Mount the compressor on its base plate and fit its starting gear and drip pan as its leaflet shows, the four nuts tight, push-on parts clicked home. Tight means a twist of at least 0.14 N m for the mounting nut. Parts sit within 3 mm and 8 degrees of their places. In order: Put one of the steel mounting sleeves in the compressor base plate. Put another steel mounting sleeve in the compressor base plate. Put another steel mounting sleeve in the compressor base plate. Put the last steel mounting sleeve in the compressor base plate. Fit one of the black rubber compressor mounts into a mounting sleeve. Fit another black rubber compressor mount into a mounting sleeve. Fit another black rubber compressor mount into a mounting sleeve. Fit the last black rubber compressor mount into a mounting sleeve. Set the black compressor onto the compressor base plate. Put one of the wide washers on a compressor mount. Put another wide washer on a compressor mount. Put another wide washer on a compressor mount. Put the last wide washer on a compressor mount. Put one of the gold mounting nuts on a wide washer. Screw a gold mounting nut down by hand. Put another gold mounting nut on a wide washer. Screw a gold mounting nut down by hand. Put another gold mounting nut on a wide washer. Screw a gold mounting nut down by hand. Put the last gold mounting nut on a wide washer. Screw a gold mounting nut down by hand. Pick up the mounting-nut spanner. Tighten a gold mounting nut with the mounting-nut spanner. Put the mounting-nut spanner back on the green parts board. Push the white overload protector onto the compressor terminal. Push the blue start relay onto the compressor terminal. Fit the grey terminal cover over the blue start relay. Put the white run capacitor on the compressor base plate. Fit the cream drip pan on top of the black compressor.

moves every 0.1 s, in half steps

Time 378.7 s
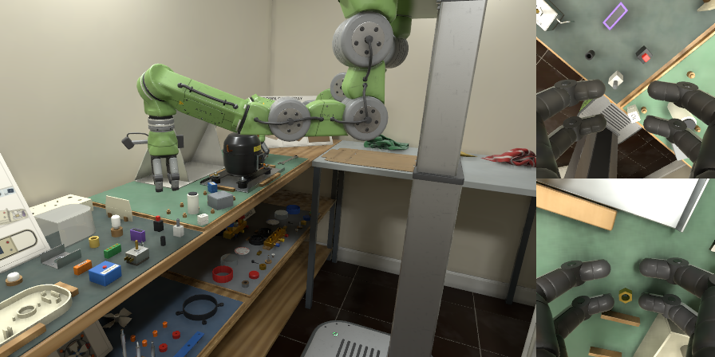C517 R487604651501600500400501510023t518480631i518519631m482520631r482481631e546542600 L438575468500600503465498594035t518526631i518475631m482474631r482525630e514530468

hold
hold
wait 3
R504498498
hold
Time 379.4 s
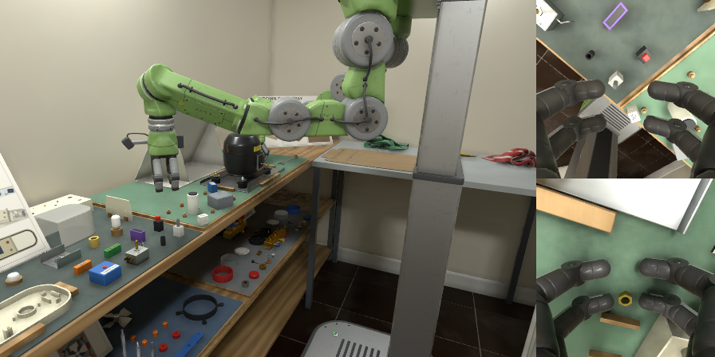C517 R487605651500600500400500509023t518480631i518519631m482520631r482481631e546542600 L438575468500600503465498594035t518526631i518475631m482474631r482525630e514530468

hold
hold
Rt500507500i500495500m500495500r500505500
hold
Ri500495500m500495500r500505500
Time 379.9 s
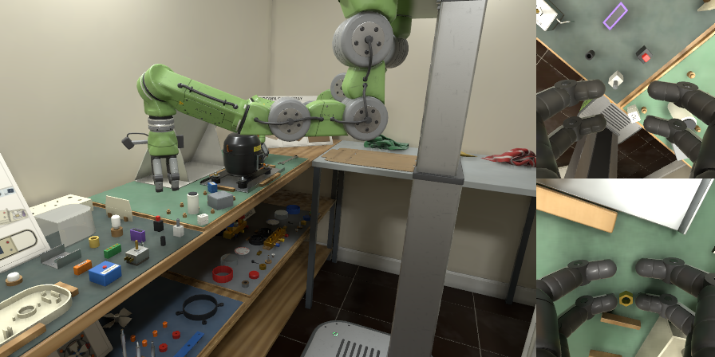C517 R487605651500600500400500509014t518486631i518516631m482516631r482485631e546542600 L438575468500600503465498594035t518526631i518475631m482474631r482525630e514530468

Rt500503500i500495500m500495500r500505500
Rt500502500i500495500m500495500r500505500
Rt500503500i500495500m500495500r500505500
Rt500504499i500495499m500500499r500500499
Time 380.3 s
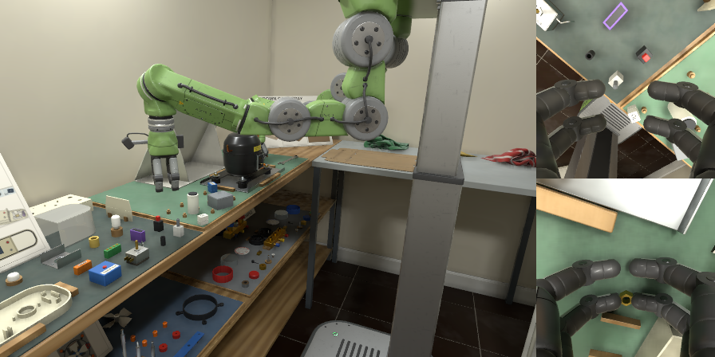C517 R487605651500600500400500509005t518489631i518510631m482513632r482488632e546542600 L438575468500600503465498594035t518526631i518475631m482474631r482525630e514530468

Rt500504500i500495500m500500499r500500499
Rt500504500i500495500
Rt500504500i500496500
Rt500500499i500499499m500498499r500502499
R502500499t500500498i500497498m500496498r500504498
hold
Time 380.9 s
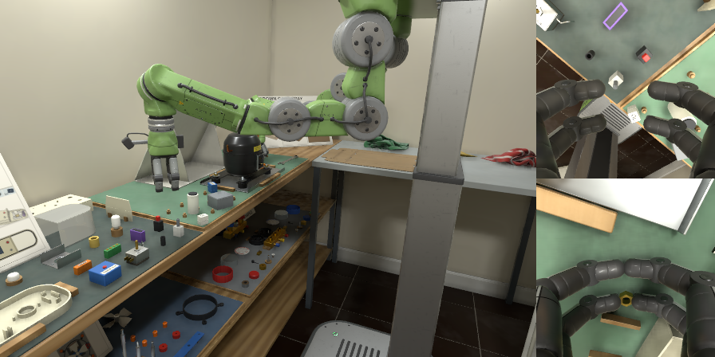C517 R487605651500600500400500509000t518492630i518505630m482512630r482488630e546542600 L438575468500600503465498594035t518526631i518475631m482474631r482525630e514530468

Rt500503498i500495497m500494497r500506497
Rt500502499i500497498m500496498r500504498
Rm500496499
Ri500498499r500504499
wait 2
R502488499
R505476498
R517466494
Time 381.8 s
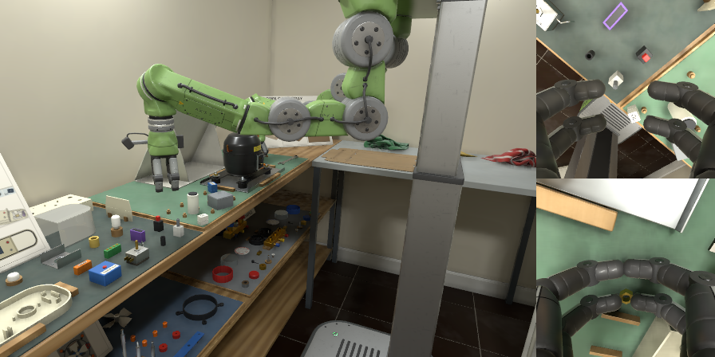C517 R487603650500600500400500509000t518492630i518505630m482512631r482488631e546542600 L438575468500600503465498594035t518526631i518475631m482474631r482525630e514530468

R535460486500496500500
R558456474500492500500
R576452459500490500500
R577452446499492498500
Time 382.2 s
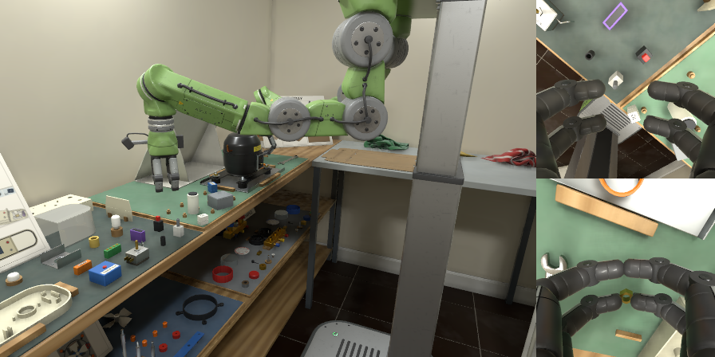C517 R498594645499600501400499505000t518492630i518505630m482512631r482488631e554550595 L438575468500600503465498594035t518526631i518475631m482474631r482525630e514530468

R569456438497492499500
R557462431497492497500
R545466425498492496500
R537468416498494496500
